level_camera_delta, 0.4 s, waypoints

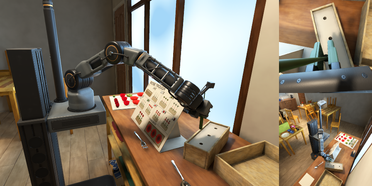R 285 291 665, 58 64 49, 64 0 -77, 13. Base. Camera 500, 0 28 96, 100 0 0

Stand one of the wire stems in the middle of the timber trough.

R510535498500501500487 B500500500
